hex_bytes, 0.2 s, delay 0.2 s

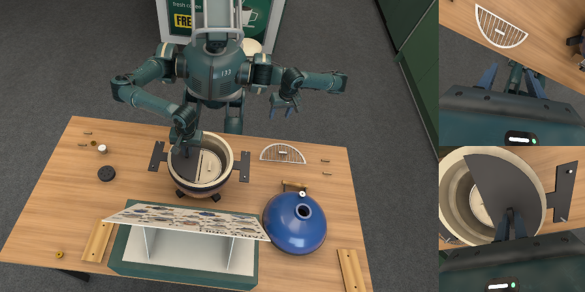R -73 888 562, 1 100 -1, -99 1 10, 12. L 301 878 752, -1 100 0, -99 -1 -15, 58. Base. Camera 1879, 5 83 56, 100 -5 0

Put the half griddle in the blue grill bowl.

7FA7F8833800800800FEE80080080080080080077F800800800
